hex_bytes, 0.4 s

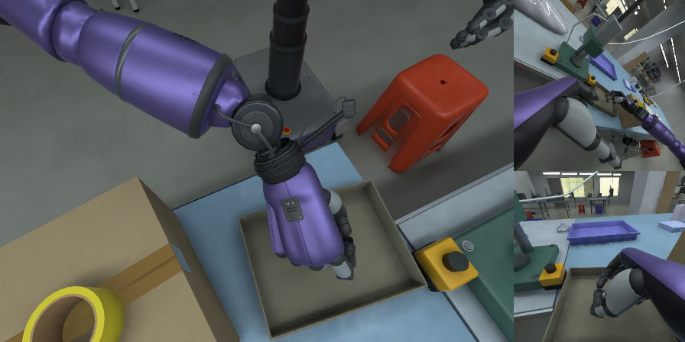R 186 586 114, 58 82 0, -2 1 -100, 2, tips 27 62 196, 31 100 198, 11 79 111, -18 75 98, -39 73 89. L 412 336 593, -94 17 -30, -34 -35 87, 168, tips 26 18 216, 37 -182 218, 7 -183 219, -22 -184 213, -49 -181 180. Camera 669, -2 90 44, 100 2 0

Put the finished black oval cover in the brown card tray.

7EF81E80D80D8017FEFFF8008008008008008008008008008008008008008008008007FF800800800800000800800800800800800800800800800800800800800800
